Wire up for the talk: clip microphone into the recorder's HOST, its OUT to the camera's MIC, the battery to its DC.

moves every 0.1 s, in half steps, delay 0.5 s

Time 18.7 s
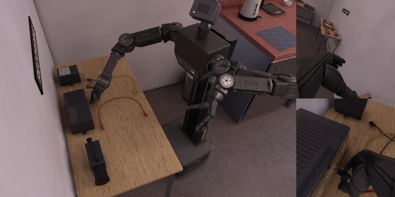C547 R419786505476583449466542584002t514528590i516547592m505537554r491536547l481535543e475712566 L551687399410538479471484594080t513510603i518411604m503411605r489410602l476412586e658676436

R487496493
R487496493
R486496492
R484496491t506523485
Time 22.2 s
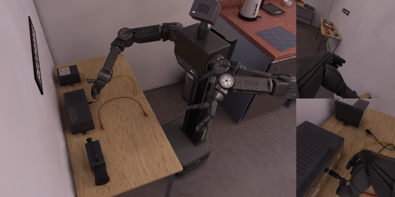C547 R423775511479584449457538582014t514521590i514558591m505536561r492533552l481534547e473705578 L551687399410538479471484594080t513510603i518411604m503411605r489410602l476412586e658676437

R496502639509430525500
R496502639507430526500
R496502634504432525500
R498500629502434524500
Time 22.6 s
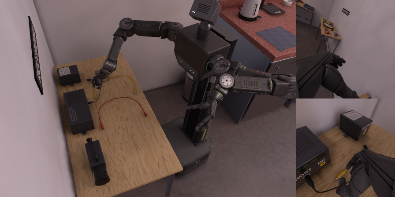C547 R424774531488586450427526563013t514521590i514558591m505536562r492533555l482533549e476701601 L551687399410538479471484594080t513510603i518411604m503411605r489410602l476412586e658676436

R497500616500440521500
R497500599497448520500
R497498574497462515500
R497498545497478511500
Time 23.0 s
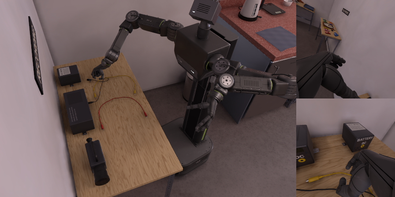C547 R424774555497587451404511526013t514521590i514558591m505536562r492533556l482533550e487701623 L551687399410538479471484594080t513510603i518411604m503411605r489410602l476412586e658676436

hold
hold
hold
hold
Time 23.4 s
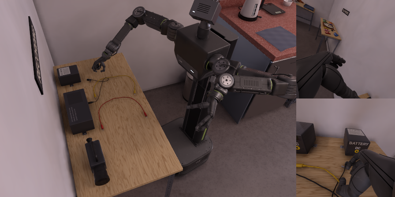C547 R423774571502587450400502499013t514521590i514558591m505536562r492533556l482533550e497700633 L551687399410538479471484594080t513510603i518411604m503411605r489410602l476412586e658677436

B500501500
B502507504
B504520511
B507535518
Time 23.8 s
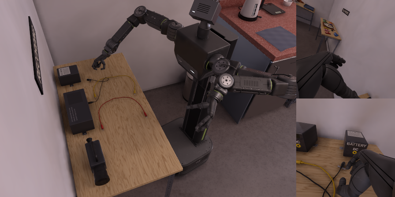C547 R423774572502586450400500497013t514521590i514558591m505536562r492533556l482533550e498700634 L551687399410538479471484594080t513510603i518411604m503411605r489410602l476412586e658677436

B510547524
B512555529
B512560532
B512560532
B511556529
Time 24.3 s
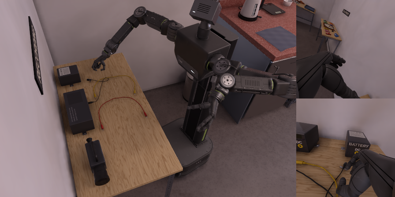C547 R424775562504586449400501494013t514521590i514558591m505536562r492533556l482533550e498700625 L557686393411538476468485594080t513510603i518411604m503411605r489410602l476412586e663676431

B509548525
B507536519
B505522512
hold
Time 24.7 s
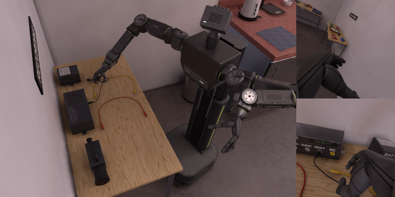C547 R431774527507587450401500486013t514521590i514558591m505536562r492533556l482533550e500700593 L577687368413538470461484591080t513510603i518411604m503411605r489410602l476412586e682676415

hold
hold
hold
hold
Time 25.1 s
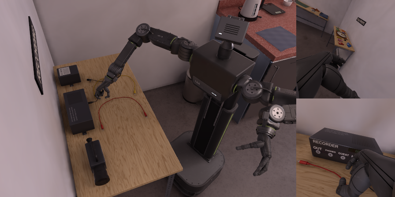C547 R440774498510587451402500480013t514521590i514558591m505536562r492533556l482533550e503700573 L596688350415538464455483588080t513510603i518411604m503411605r489410602l476412586e695676405

hold
hold
hold
hold
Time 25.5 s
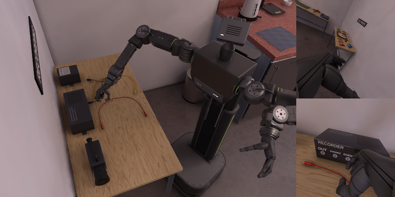C547 R439775499511586451402500479013t514521590i514558591m505536562r492533556l482533550e502700572 L595687351415538464455484588080t513510603i518411604m503411605r489410602l476412586e695676405

R486522483
R473546460
R465566444
R464570442500498500500
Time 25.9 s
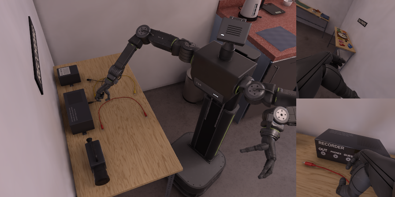C547 R440774498511587451402500479013t514521590i514558591m505536562r492533556l482533550e502700572 L596687350415538464455484588080t513510603i518411604m503411605r489410602l476412586e695677405

R472568456
R482562471t500502500i500497500
R491550487t500505500i500495500
R497540495
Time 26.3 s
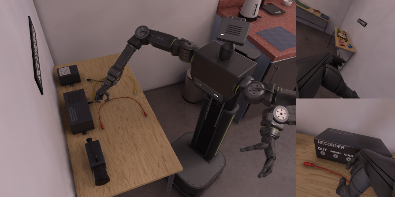C547 R437778495511586451402500479013t514521590i514558591m505536562r492533556l482533550e498702565 L596687350415538464455484588080t513510603i518411604m503411605r489410602l476412586e695677405

R499524498i501495500
Ri501495500
Rt500501500i501495500
R501500502t500502500i500495500
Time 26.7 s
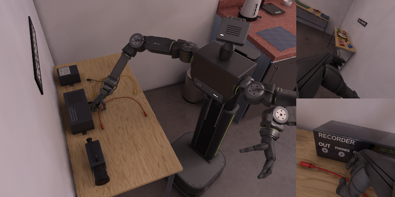C547 R433790487512586451402501478012t515522590i514556592m505536562r492533556l482533550e493707554 L596687350415538464455484588080t513510603i518411604m503411605r489410602l476412586e695676405

Rt500503500i500495500
Ri500495500
Rt500504500i501495499
Rt500504500i501495499
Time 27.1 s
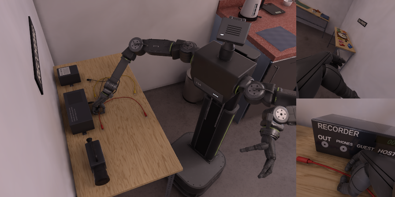C547 R432794487511586451402500478004t515526590i515550592m505536562r492533556l482533550e493710553 L596687350415538464455484588080t513510603i518411604m503411605r489410602l476412586e695676405

Rt500504500i501496499
R508500502t499504500i500496499
R520500507t499505500
R535502515t500501499i501498498
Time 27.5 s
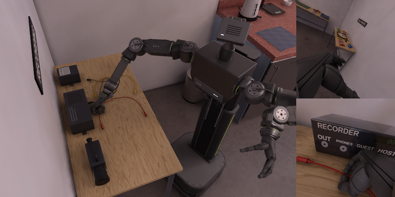C547 R432794487511586451402500479000t515529590i516545592m505536562r492533556l482533550e493710553 L596687350415538464455484588080t513510603i518411604m503411605r489410602l476412586e695676405

R550502521t500504497i501495496m500500499r500501499l501500499
R557502526t501507496i502492495m500500497r500500497l501500498
R557500526
R548500521t500506497i501494496
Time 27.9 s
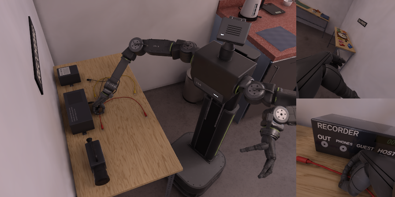C547 R433794487511586451402500479000t515531591i516543592m505536562r492533556l482533550e493710554 L596687350415538464455484588080t513510603i518411604m503411605r489410602l476412586e695676405

Rt500500499i500502499m500500501r500500501l500500501
R515500507t499492500i498512500m500500502
Rt499489501i498515500r500500502
Rt499488502m500500502l500500501
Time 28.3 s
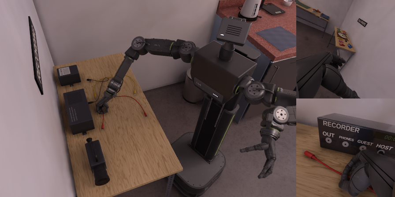C547 R440794490511586451402501479000t515531590i516543592m505536560r492534554l482533548e498713563 L596687350415538464455484588080t513510603i518411604m503411605r489410602l476412586e695676405

Rt499491501i499508500
Rt499493500i499505500
hold
R501492502
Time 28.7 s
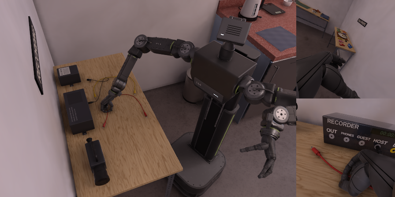C547 R445794492511586451402500479002t515529590i515549591m505536561r492533554l482533549e500713566 L596687350415538464455484588080t513510603i518411604m503411605r489410602l476412586e695677405

R501480502t500504500i501497500m500500499
R503462496501502502500t500508499i501493499m500500497r500500498l500500498
R505446488501504502500t500509498i501492498
R514436467500508500500t500499500i500501500m500500501r500500501l500500501
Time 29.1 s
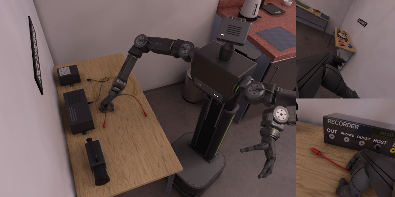C547 R445794492511586451402500478017t514519590i514560591m505536562r492533555l482533550e500713567 L596687350415538464455484588080t513510603i518411604m503411605r489410602l476412586e695677405

R520432441500512500500t500497501i499504501
R526438422500514500500
R526450415498516501500
R522464431498514501500
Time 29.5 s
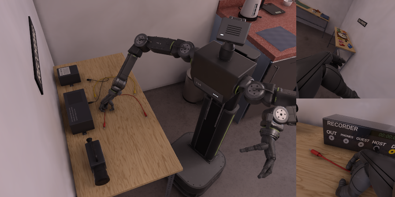C547 R445790492511587451402500479011t514522590i515556591m505536560r492533554l482533549e501711568 L596687350415538464455484588080t513510603i518411604m503411605r489410602l476412586e695677405

R515480457
R508490482
hold
hold
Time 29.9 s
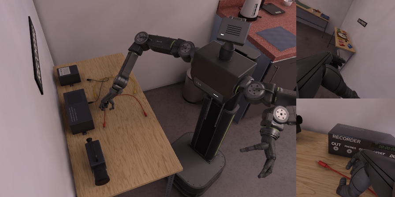C547 R448779481507587451401500487014t514521590i514558591m505536562r492533556l482533550e500710566 L596687350415538464455484588080t513510603i518411604m503411605r489410602l476412586e695677405

hold
R486520483500502500500
R474540464500504500500
R465554453
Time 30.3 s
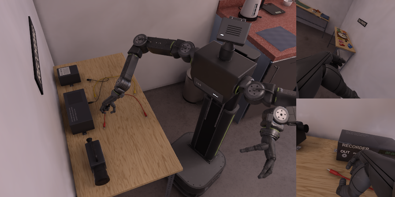C547 R450777475505586450400500491014t514521590i514558591m505536562r492533556l482533550e499712564 L596687350415538464455484588080t513510603i518411604m503411605r489410602l476412586e695676405

R468558454500504500500
R477554467
R487550480t500503500i500498500
R495542491t501505500i501496500
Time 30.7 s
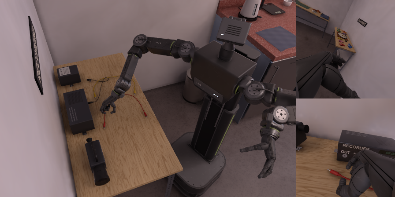C547 R449778474504586450400500491014t514521590i514558591m505536562r492533556l482533550e497714561 L596687350415538464455484588080t513510603i518411604m503411605r489410602l476412586e695677405

R499534498i501496500
R500522500i500496500
Ri500496501
Rt500501500i500496500
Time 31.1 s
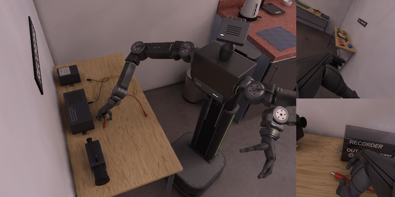C547 R444788467504586450400500493014t514521590i514558591m505536562r492533556l482533550e495721553 L596687350415538464455484588080t513510603i518411604m503411605r489410602l476412586e695676405

Rt500502500i501495500
R503498501500502500500t500503500i501495500
Ri501495500
Rt500500499i500498499
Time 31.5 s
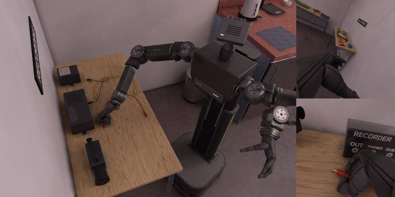C547 R443793466504586450400500493007t515526590i515553591m505536562r492533556l482533550e496723551 L596687350415538464455484588080t513510603i518411604m503411605r489410602l476412586e695676405

Rt500504497i500496496m500500498r500501498l500500498
Rt501508496i501493495m500500497r500500497
R501498502t501508496l501500498
Rt501509496i501492496m500500497r500500498l501501498
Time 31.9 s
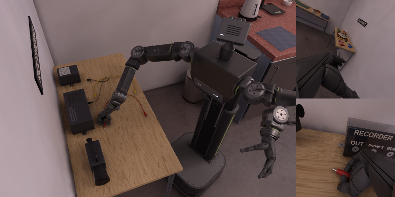C547 R443793466503586450400500493003t515527591i516549592m506536562r492533556l482533550e496723551 L596687350415538464455484588080t513510603i518411604m503411605r489410602l476412586e695676405

Rm500500497r500500498
R499498503r500500498l500500498
Ri502492496m500500497r500500498l500500498
Rr500500498
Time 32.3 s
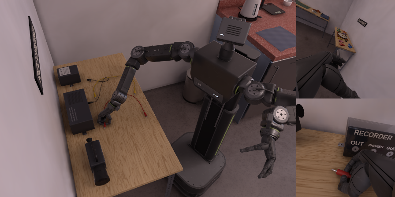C547 R443793466503586450400500494002t515528590i516548591m506536560r492533553l482533548e496723551 L596687350415538464455484588080t513510603i518411604m503411605r489410602l476412586e695676405

R501498502
Rm500501498r500500498l500500498
hold
hold
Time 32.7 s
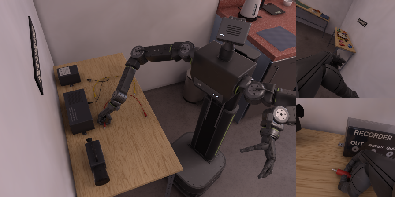C547 R443793466503586450400500494002t515528590i515548591m506536556r492533551l482534546e496723551 L596687350415538464455484588080t513510603i518411604m503411605r489410602l476412586e695676405

R501486502
R501470502500502500500r500501499l500501499
R502448504501512497500
R503436505501522493500e492466511
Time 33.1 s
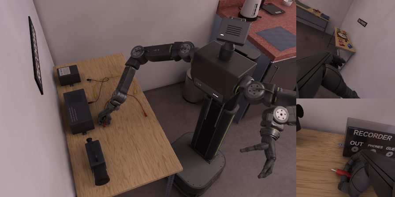C547 R443793466503586450400500494002t515528590i517548591m506537554r492533549l482534544e496723551 L596687350415538464455484588080t513510603i518411604m503411605r489410602l476412586e695676405

R508434507500540487500e494474506
R511444512497554481500t502509496m500500499r499501500e494480501
R514460517495564478500
R515472519494568476500
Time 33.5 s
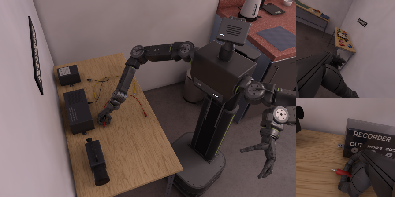C547 R443791466503586450400500494002t515528590i517548591m506537553r492534548l482535543e495722552 L596687350415538464455484588080t513510603i518411604m503411605r489410602l476412586e695676405

R516484521492568477500
R518492520490568478500i500491495r500501499
R517500523488568479500
R517506523487568480500
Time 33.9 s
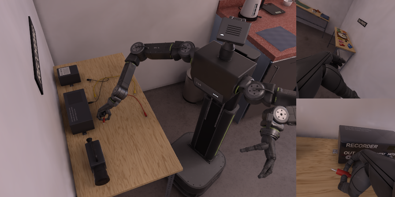C547 R444780468497586449403509521002t515528590i517548591m506537553r491535547l482535543e494718553 L596687350415538464455484588080t513510603i518411604m503411605r489410602l476412586e695676405

R516514521484570484500e494504481
R513520520482568485500e491498475
R500526513483566486500e487490468
R485528506484560488500e485490460
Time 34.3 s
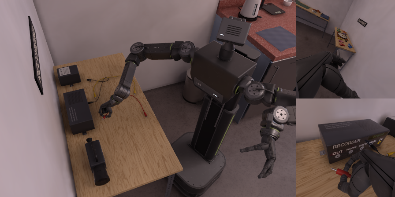C547 R446778471489584447416521551002t515528590i516547591m506537552r491536547l482535543e494719551 L596687350415538464455484588080t513510603i518411604m503411605r489410602l476412586e695677405

R468528495486546492500e484494450
R459524488491532496500e486492453
R466516489
hold
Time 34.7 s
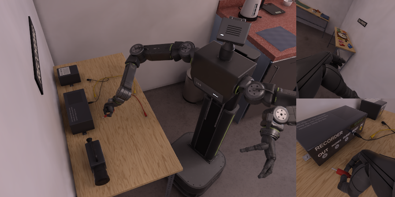C547 R447781474475581446448535577002t515528590i515547591m506537552r491536547l482535543e493719548 L596687350415538464455484588080t513510603i518411604m503411605r489410602l476412586e695676405

hold
hold
hold
hold
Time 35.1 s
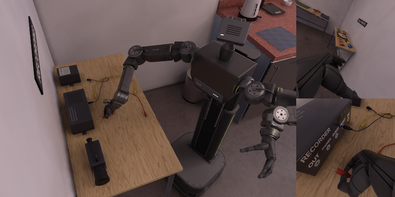C547 R442785473467579448466542584002t515528590i515547591m506537552r491536547l482535543e491718541 L596687350415538464455484588080t513510603i518411604m503411605r489410602l476412586e695676405

hold
hold
hold
hold
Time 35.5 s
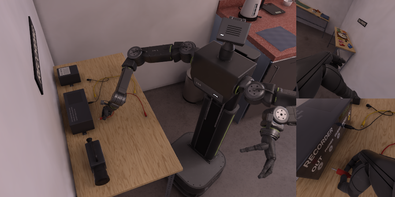C547 R441786472466578448467542585002t515528590i515547591m506537552r491536547l482535543e491718540 L596687350415538464455484588080t513510603i518411604m503411605r489410602l476412586e695677405

R494500497502500495500
R486500492504498491500
R481498485505496488500
R479498486503496489500
R480496488
R482498492
R485498494
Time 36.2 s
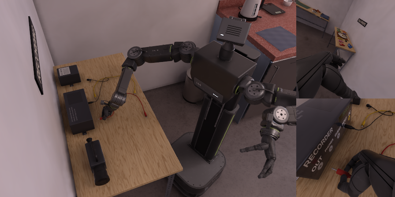C547 R440786472467579448468542585002t515528590i515547591m506537552r491536547l482535543e490718538 L596687350415538464455484588080t513510603i518411604m503411605r489410602l476412586e695677405

R489498497
R490498499
R492498498
R492498498
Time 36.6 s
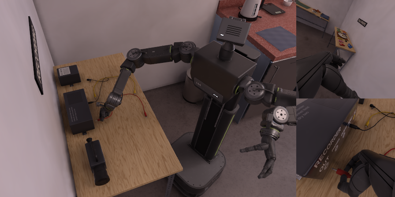C547 R437786470473582449469542585002t515528590i516547591m506537552r491536547l482535543e490718535 L596687350415538464455484588080t513510603i518411604m503411605r489410602l476412586e695677405

R492498498
R495498498500500500500
hold
R497500499
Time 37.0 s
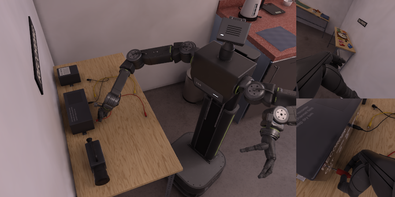C547 R435786469473582449469542585002t515528590i516547591m506537552r491536547l482535543e490718533 L596687350415538464455484588080t513510603i518411604m503411605r489410602l476412586e695677405

R497500499
hold
hold
Rt502515492i503486491m500500501r500500501l500500501
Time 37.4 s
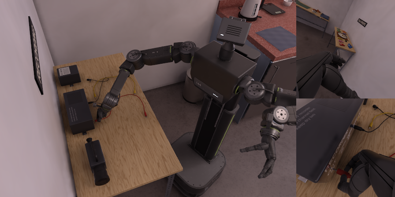C547 R434786468473582449469542585002t515528590i515547591m506537552r491536547l482535543e489718532 L596687350415538464455484588080t513510603i518411604m503411605r489410602l476412586e695677405

Rt504522486i505480484
R496498497t504524484i506479482
R493498495i506478482
R490498494t504524484r500500499
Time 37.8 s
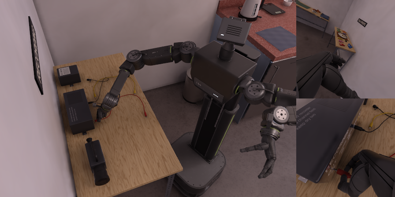C547 R434786468473582449469542585002t515528590i515547591m506537553r491536547l482535543e489718532 L596687350415538464455484588080t513510603i518411604m503411605r489410602l476412586e695677405

R487498493m500500499l500500499
R490498494i506477481
R487496493
R486496492
R485496490
R483496489
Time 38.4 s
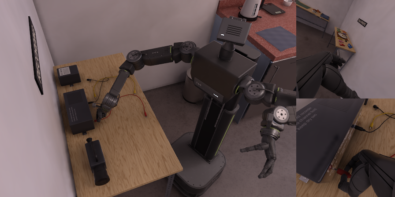C547 R433786468473582449469542585001t515529590i515548592m506537553r491536547l481535543e489718530 L596687350415538464455484588080t513510603i518411604m503411605r489410602l476412586e695677405

R483496489
hold
hold
hold
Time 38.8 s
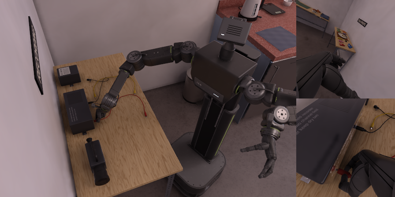C547 R432786467473582450469542585000t514530590i515548592m506537552r492536547l481535542e489719529 L597687350415538464455484588080t513510603i518411604m503411605r489410602l476412586e695677405

hold
hold
R494498494
R498498496
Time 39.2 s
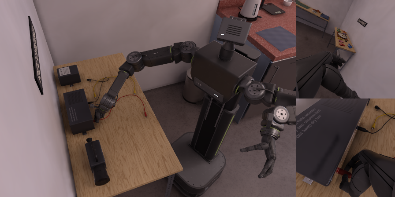C547 R431786467473582450469542585000t513530589i515549592m506537552r492536547l481535542e489719528 L596687350415538464455484588080t513510603i518411604m503411605r489410602l476412586e695677405

R503498501
R506500503
hold
R505498502
R505498502
hold
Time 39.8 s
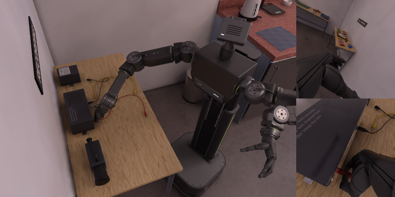C547 R431786467473582449469542585000t513530589i515548592m506537552r492536547l481535542e489719528 L596687350415538464455484588080t513510603i518411604m503411605r489410602l476412586e695677405

hold
hold
R502498499t501513493i503486492
R500498500t499500500i500499500
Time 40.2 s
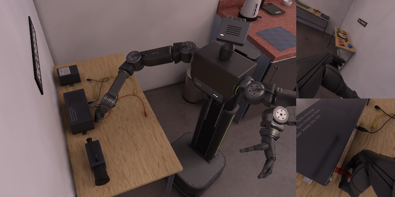C547 R431786467473582449469542585000t514530590i515548592m506537552r492536547l481535542e489718530 L596687350415538464455484588080t513510603i518411604m503411605r489410602l476412586e695677405

Rt500499500i500501500
R500498500t501498500i500501500
R503490505t501498499i500502499
R507478512t501497500
R517462518502496499500t500492500i499509499m500499504r500500502l501499503
R530450522503490501500t499494501i499508500m500499506r500499503e496466543
